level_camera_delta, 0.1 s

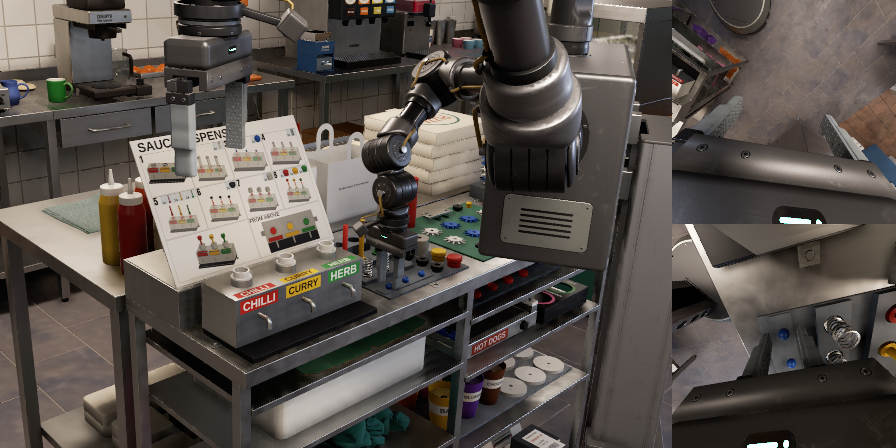R 142 721 1625, 0 100 0, -69 0 72, 36. L -123 223 825, 0 100 0, -30 0 -95, 110. Base. Camera 746, 1 34 94, 100 -3 0

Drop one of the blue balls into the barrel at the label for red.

R501508500500500500500 L500500500 B500500500
